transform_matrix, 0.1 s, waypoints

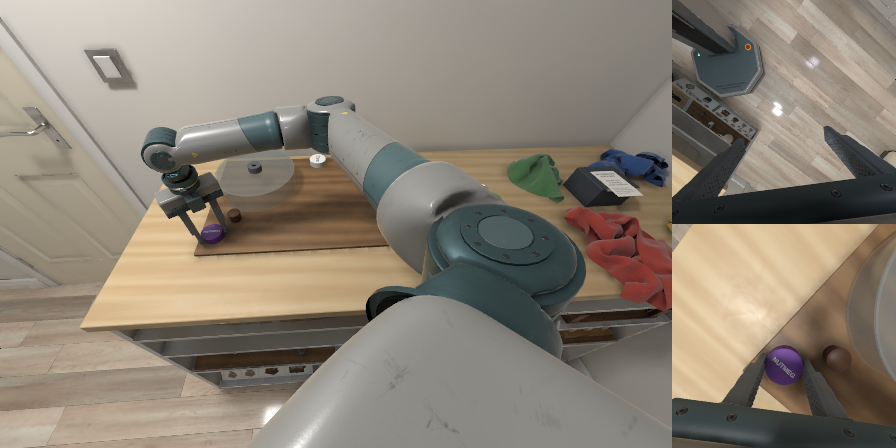R 650 -190 25, -1 0 -100, -21 -98 0, 56. L 379 424 272, 0 0 -100, 0 100 0, 128. Base. Head -51 49. Camera 105 -59 573, 42 -51 -75, -77 -64 0
right matrix: 0.978 -0.208 -0.005 0.650 -0.208 -0.978 -0.002 -0.190 -0.005 0.003 -1.000 0.025; gripper: 0.056
left matrix: -1.000 -0.001 -0.002 0.379 -0.001 1.000 -0.002 0.424 0.002 -0.002 -1.000 0.272; gripper: 0.128
base: 0.000 0.000 0.000
head: -0.881 0.848

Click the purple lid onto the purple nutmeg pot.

right matrix: 0.978 -0.208 -0.005 0.650 -0.208 -0.978 0.000 -0.190 -0.005 0.001 -1.000 0.033; gripper: 0.046
left matrix: -1.000 -0.001 -0.001 0.379 -0.001 1.000 -0.001 0.423 0.001 -0.001 -1.000 0.272
base: -0.001 0.000 0.000
